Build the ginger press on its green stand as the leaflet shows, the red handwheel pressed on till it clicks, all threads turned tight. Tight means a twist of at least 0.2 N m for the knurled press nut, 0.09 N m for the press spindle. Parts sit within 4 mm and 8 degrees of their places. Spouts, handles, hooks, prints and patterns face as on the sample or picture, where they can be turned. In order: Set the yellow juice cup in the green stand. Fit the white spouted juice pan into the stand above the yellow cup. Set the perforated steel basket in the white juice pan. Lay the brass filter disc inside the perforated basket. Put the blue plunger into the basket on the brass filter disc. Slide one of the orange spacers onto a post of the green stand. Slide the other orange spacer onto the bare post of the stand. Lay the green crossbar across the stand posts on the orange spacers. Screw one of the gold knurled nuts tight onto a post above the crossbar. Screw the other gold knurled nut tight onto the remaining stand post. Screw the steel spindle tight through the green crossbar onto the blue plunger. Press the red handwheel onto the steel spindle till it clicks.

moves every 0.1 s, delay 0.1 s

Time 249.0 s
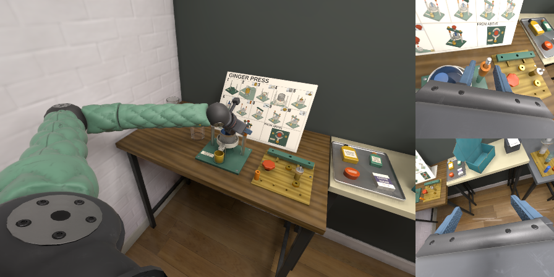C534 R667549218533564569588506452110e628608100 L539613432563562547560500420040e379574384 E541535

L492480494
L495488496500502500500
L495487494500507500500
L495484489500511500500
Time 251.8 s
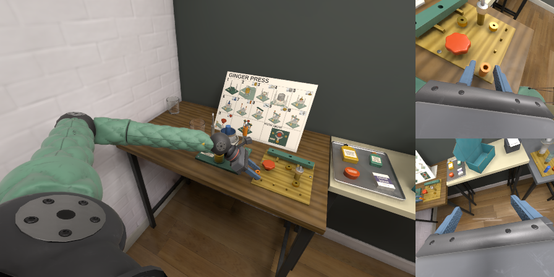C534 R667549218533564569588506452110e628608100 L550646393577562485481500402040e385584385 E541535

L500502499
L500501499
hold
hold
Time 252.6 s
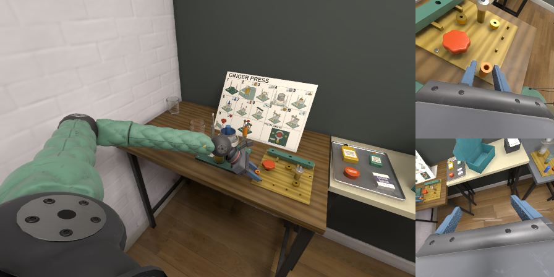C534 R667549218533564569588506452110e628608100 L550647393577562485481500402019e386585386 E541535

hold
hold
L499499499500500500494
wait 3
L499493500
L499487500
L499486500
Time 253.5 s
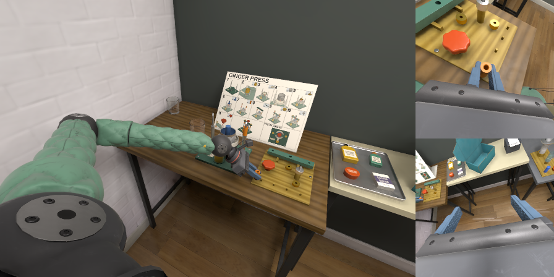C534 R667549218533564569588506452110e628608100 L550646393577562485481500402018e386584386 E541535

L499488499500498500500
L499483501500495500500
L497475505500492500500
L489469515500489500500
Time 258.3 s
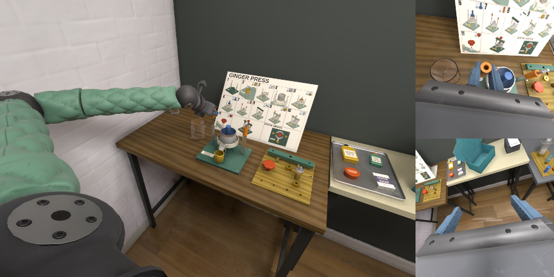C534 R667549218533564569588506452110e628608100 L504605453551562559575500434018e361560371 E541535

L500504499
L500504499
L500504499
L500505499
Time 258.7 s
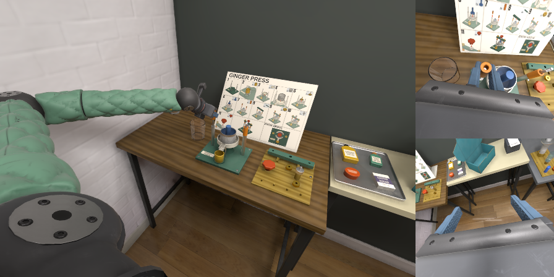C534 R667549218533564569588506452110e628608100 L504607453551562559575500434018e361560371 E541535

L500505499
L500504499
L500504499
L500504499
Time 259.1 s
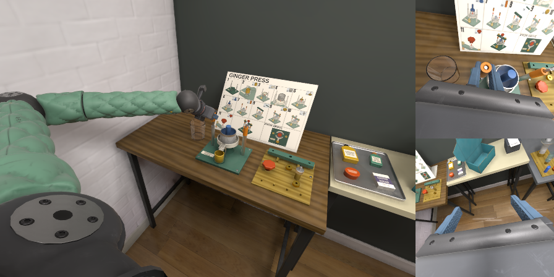C534 R667549218533564569588506452110e628608100 L504610453551562559575500434018e361561371 E541535

L500504499
L500504499
L500505499
L500505499
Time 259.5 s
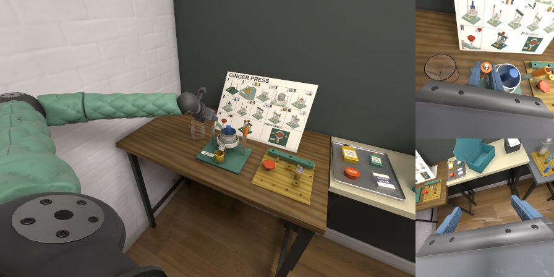C534 R667549218533564569588506452110e628608100 L504612453551562559575500434018e361561371 E541535

L500505499
L500504499
L500504499
L500504499
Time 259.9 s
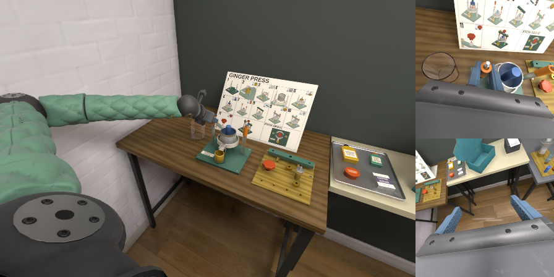C534 R667549218533564569588506452110e628608100 L504614453551562559575500434018e361562371 E541535

L500504499
L500503499
L500502499
hold
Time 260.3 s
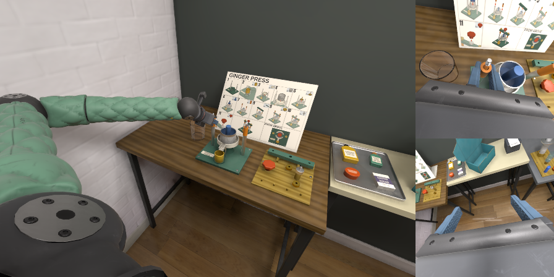C534 R667549218533564569588506452110e628608100 L504616453551562559575500434018e362562372 E541535

hold
L500498499
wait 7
L500498499500500500513
hold
hold
hold
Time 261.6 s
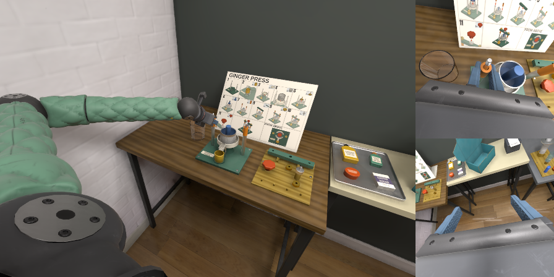C534 R667549218533564569588506452110e628608100 L504616453551562559575500434031e362562372 E541535

L499499499
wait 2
L499497499
L497492496
L495486494
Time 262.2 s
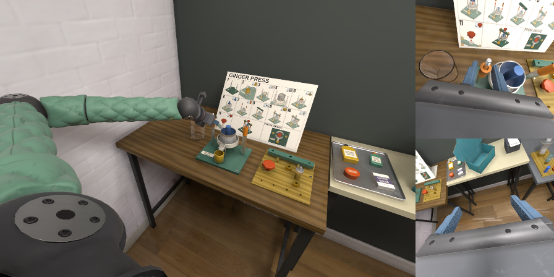C534 R667549218533564569588506452110e628608100 L504616453551562559575500434031e361561371 E541535

L493479491
L493476490
L494481493
L496486495500499500500
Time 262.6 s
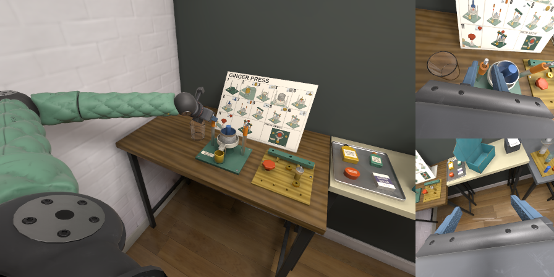C534 R667549218533564569588506452110e628608100 L501608450551562559576500434031e358558368 E541535

L494485495500498500500
L487480495500497500500
L471481500501495499500
L457486507501494499500
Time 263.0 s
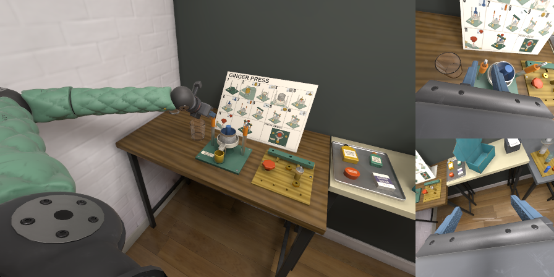C534 R667549218533565569588506452110e628608100 L497601448549562561578500437031e353553364 E541535

L448491512501493499500
L448496515500493500500
L448498516500493500500
L450498516501494500500
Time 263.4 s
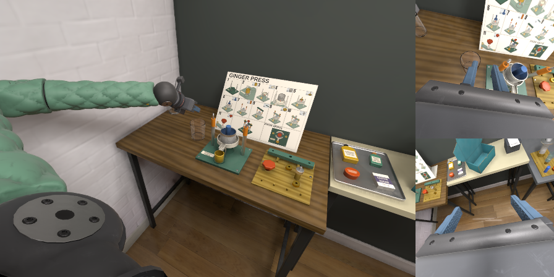C534 R667549218533564569588506452110e629608100 L476598454543561566584500445031e345542353 E541535

L456497513501494499500e488488481
L464497510500495499500
L474498507500497500500
L483499504500498501500
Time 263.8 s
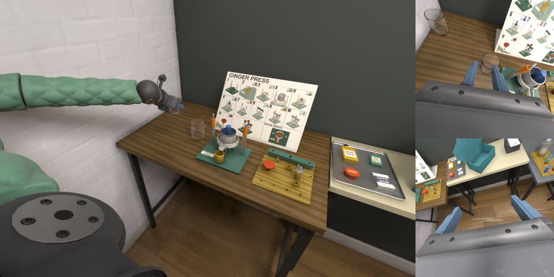C534 R667549218533564569588506452110e629608100 L459598460539560570588499452031e340537345 E541535

L490498502
L494498501501499500500
hold
hold
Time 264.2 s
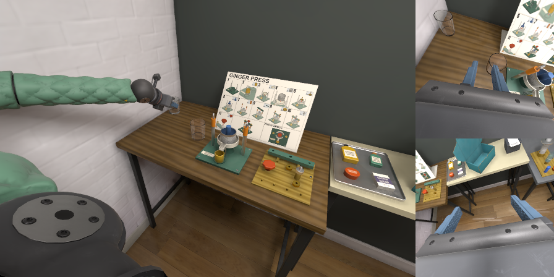C534 R668549218533564569588506452110e629608100 L455598461537560571589500454031e340536344 E541535

hold
hold
R496500507503498501500
R493502516505496502500
R489505527508493505500
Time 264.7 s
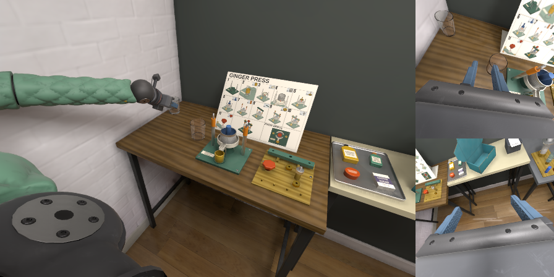C534 R666549221531563571589508454110e629608101 L455598461537560571589500454031e340536344 E541535

R484507537512490507500
R477509547515486510500
R472510552517484511500e504508510
R469510554517482512500
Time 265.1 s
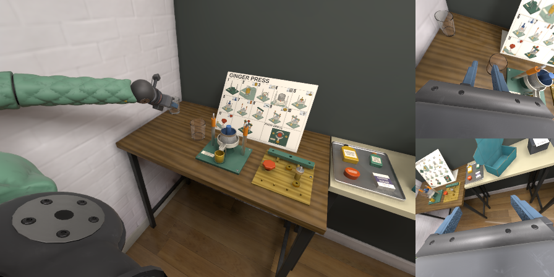C534 R659553239511551585593525473110e631612105 L455598461537560571589500454031e340536344 E541535

R468509553517482511500
R467510553516481509500
R468511551514482507500
R472511547511484504500
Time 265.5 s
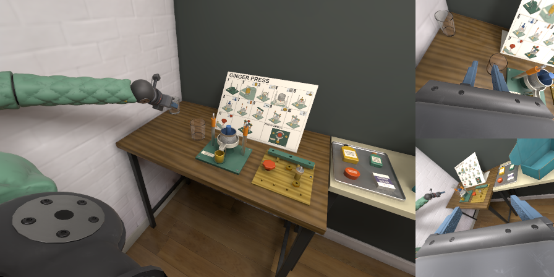C534 R645558262480530593591542506110e636614112 L455598461537560571589500454031e340536344 E541535

R475511543509485500500e524492524
R478511540508487498500e525492526
R481511536506489497500
R482512536505490496500
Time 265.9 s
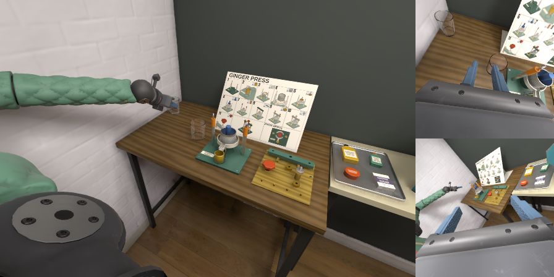C534 R635563281461519590587540529110e646613123 L455598461537560571589500454031e339536343 E541535

R483512538503491495500
R483513541502491494500 L500498498
R483514543501492493500e516520560
R482516547500493493500e513522565
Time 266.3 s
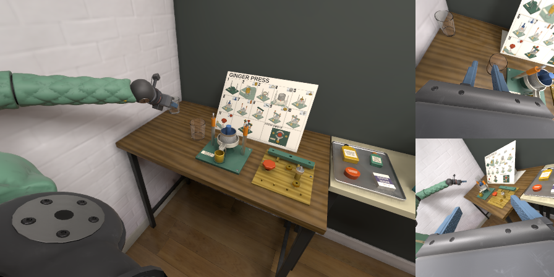C534 R627568299451519585585532542110e653619144 L454598461537560571589500454031e339536343 E541535

R481517552499493492500
R481516552498495492500
R480517553496496492500
R482516552495498492500
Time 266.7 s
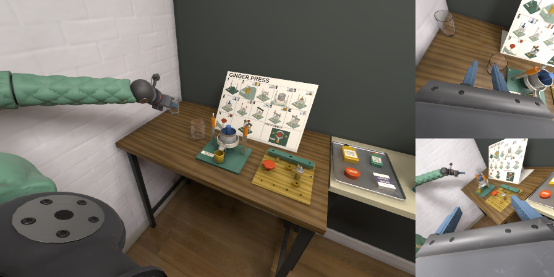C535 R619576321445526580584523550110e658625172 L454598460537560571589500454031e339536342 E541535

R481516554495499492500
R481516553494501493500
R481516553493503493500
R482515553493504493500
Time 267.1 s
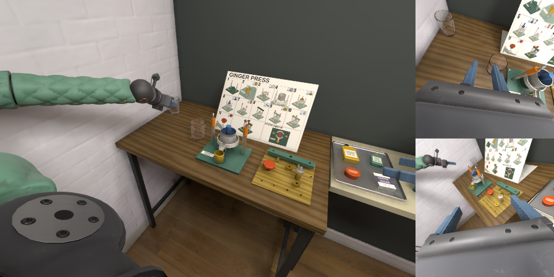C535 R610584345448539576585518549110e660624198 L454598460537560571589500454031e339536342 E541535

R481515553493505493500
R481515553493507493500
R480515554493509493500e485497565
R481514553494511494500
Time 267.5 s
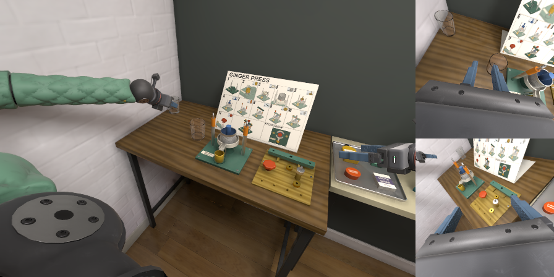C535 R602591369459552575590514540110e657622225 L454598460537560571589500454031e339536341 E541535

R481514552495512494500e484491558
R482513552496514493500e484486557
R483511550498514493500e478491555
R484508545500514494500
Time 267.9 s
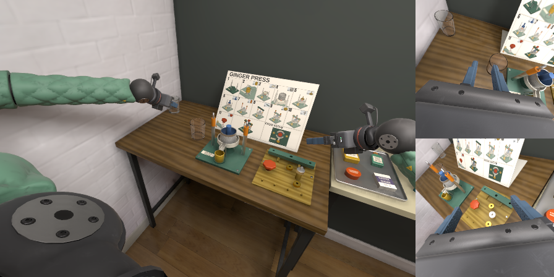C535 R593598392478561576597507522110e650617247 L455598459537560571589500454031e339535341 E541535

R488506537501512495500
R492503526502509496500
R495502516502506498500
R499500506501504499500
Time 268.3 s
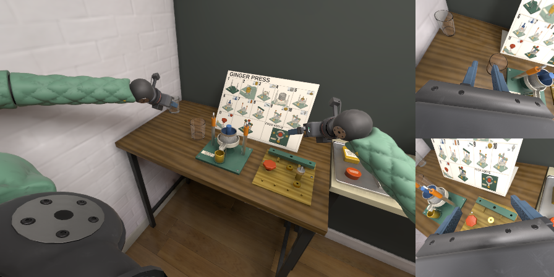C535 R589601407494561579600500508110e642617259 L455598459537560571589500454031e339535340 E541535

hold
hold
hold
hold
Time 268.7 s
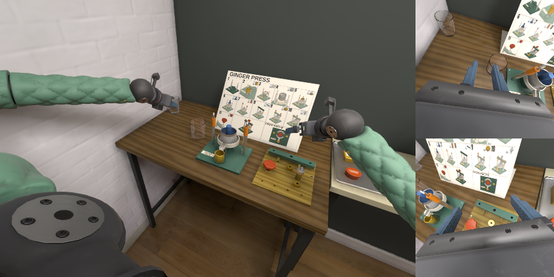C535 R588601408496560580600500505110e642618260 L455597459537560571589500454031e339535341 E541535

hold
R500497497
hold
hold
hold
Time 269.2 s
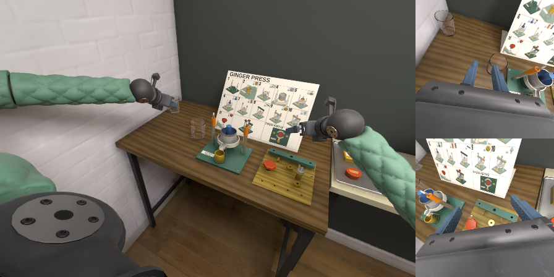C535 R588600408496560580600500505110e642618260 L455598459537560571589500454031e339535341 E541535

R501502500500497500460
R502506501500494500460
R504513503499490499460
R504517504499487499460
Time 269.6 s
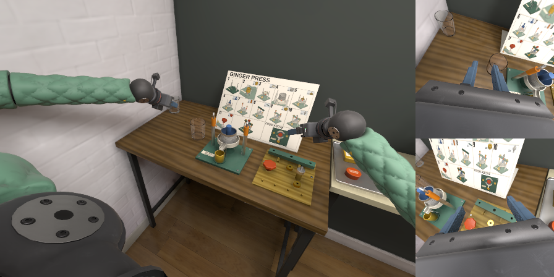C535 R589604409490561579599499514073e643617258 L455598459537560571589500454031e339535341 E541535

R505522506498484499478
R504524506498483499500
R505523506498482499500
R506523506499482499500
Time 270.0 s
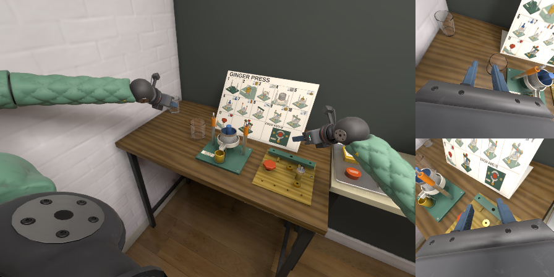C535 R591614413472564572593498538051e644616257 L455598459537560571589500454031e339535341 E541535

R506524506499482498500
R506524505498483498500
R506523505498483499500
R505523505498482499500
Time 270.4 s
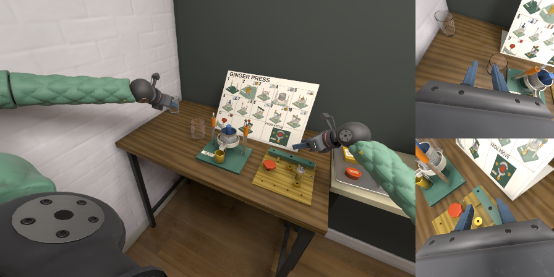C535 R594626416456566561580498560051e643615260 L455598459537560571589500454031e339535341 E541535

R503523504498482499500
R502523504499483498500
R499519503499486499500
R498514501499489499500
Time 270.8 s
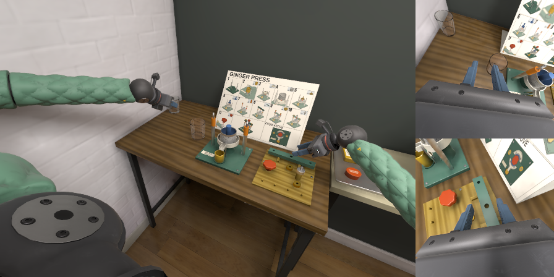C535 R594636418443568546562498578051e638615266 L455598459537560571589500454031e339535340 E541535

R497509500499492499500
R498506499499495499500
R498503499500497499500
R499502499500498500500
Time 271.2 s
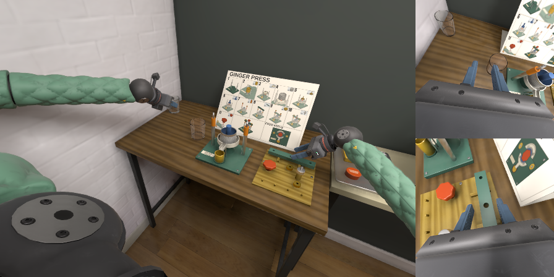C535 R593640418440569540555498584051e635615270 L455597459537560571589500454031e339535340 E541535

hold
hold
R500498498
hold
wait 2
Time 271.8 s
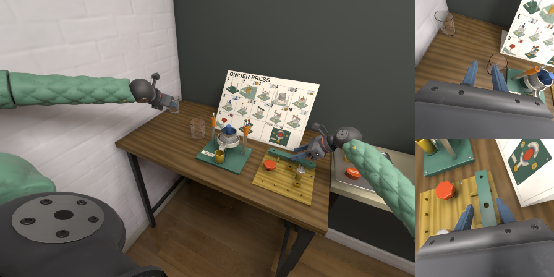C535 R593640418440569540554499584051e635615270 L455597459537560571589500454031e339535340 E541535

R498504500
R496511502
R495513503500500499500
R496511502
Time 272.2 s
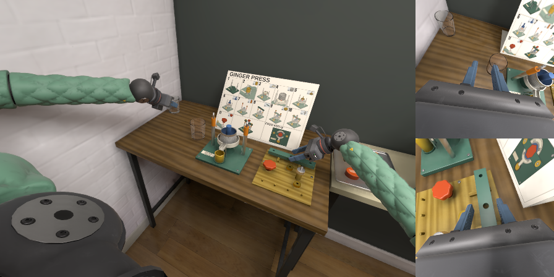C535 R592644420440570540554499584051e633616271 L455598459537560571589500454031e339535340 E541535

R498507501
R499503500
R499500499
hold
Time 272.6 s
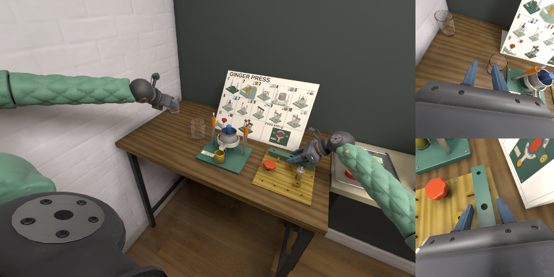C535 R591647420441570540554498584051e632617271 L455597459537560571589500454031e339535340 E541535

hold
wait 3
R500497499
hold
hold
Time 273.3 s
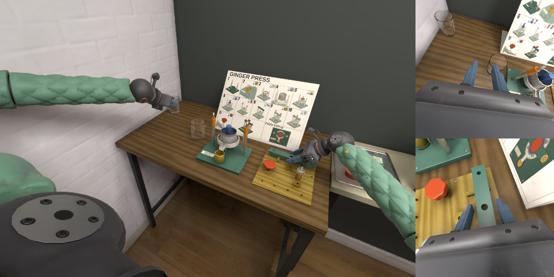C535 R591647420441570540554498584051e632617271 L455597459537560571589500454031e339535340 E541535

R499498498
hold
R500498498501500500467
hold
R500498499500500500500
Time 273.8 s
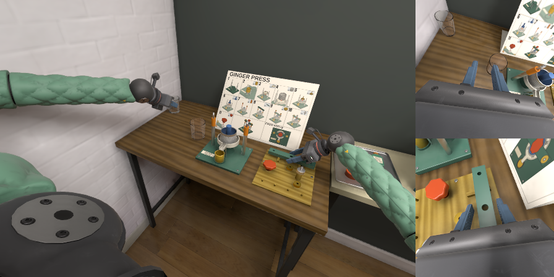C535 R591647420441570540554498584051e633617271 L455598459537560571589500454031e339535340 E541535

R500498499
hold
hold
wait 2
R500493498
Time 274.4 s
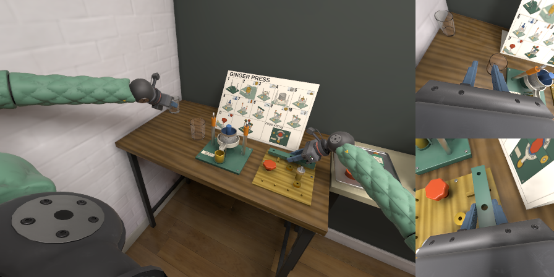C535 R591647420440570540554498584033e632617271 L455598459537560571589500454031e339535340 E541535

R500489498
R500485499
R500483499
R497474501
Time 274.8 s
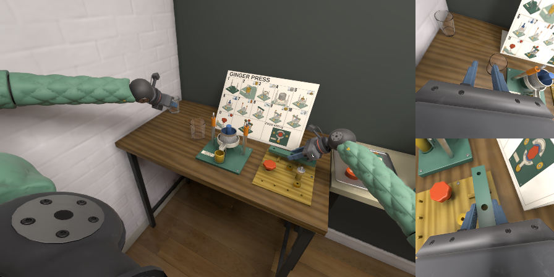C535 R591642420441570540554498584033e634615272 L455597459537560571589500454031e339535340 E541535

R491465506
R482460514500499500500
R473460521500498500500
R470462524
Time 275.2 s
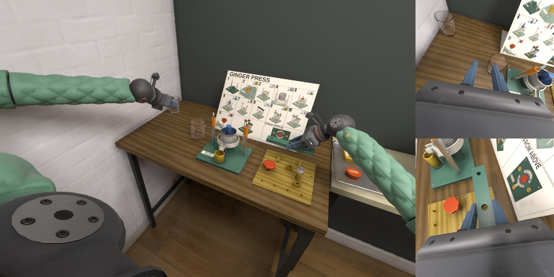C535 R584627426440570539553498585033e631607280 L455597459537560571589500454031e339535340 E541535

R468462524
R468462523500499500500
R467463522 L501497497500500500500
R465464520
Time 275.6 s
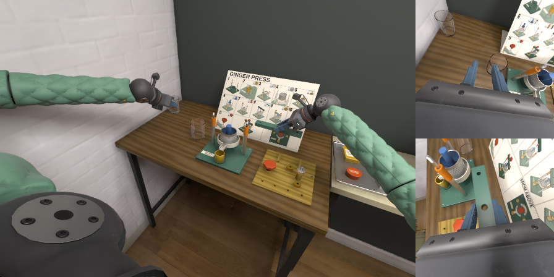C535 R570612437439570537552499586033e622596292 L455598459537560571589500454031e339535340 E541535

R462467516500499501500
R456469512e466483528
R454474508e467488524
R451479501501499500500
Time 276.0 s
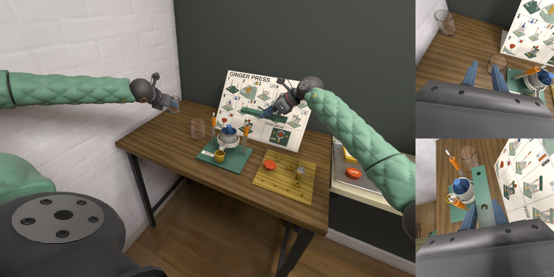C535 R552600443439570537551500586033e612589301 L455598458537560571589500454031e339535340 E541535

R450482496
R448486492500499500500
R449488490
R457494491500499500500
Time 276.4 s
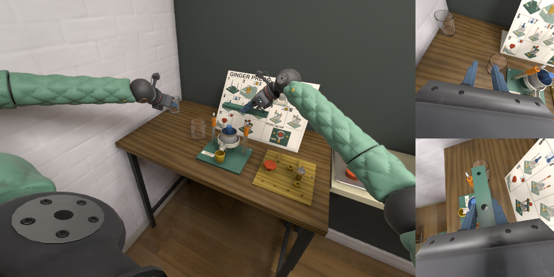C535 R529595441438570536550499587033e606587305 L455598458537560571589500454031e339535340 E541535

R466499492 L500498499
R479504494500499501500
R491507496
R499507498
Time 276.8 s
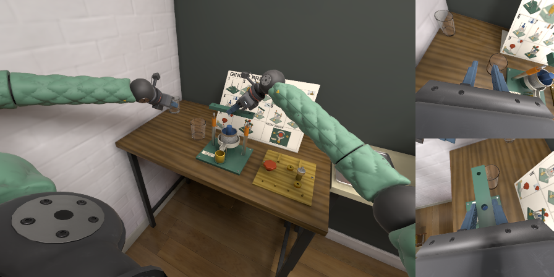C535 R519597440438570535549500587033e603589307 L455598459537560571589500454031e340535340 E541535

R500504498
hold
hold
hold
R500498498
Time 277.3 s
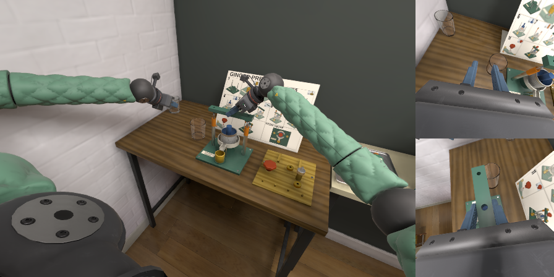C535 R519598440438570535549500587033e603590306 L455598459537560571589500454031e340535340 E541535

R501500497
R501501497500499501500
R501502497
R500503498500500500500
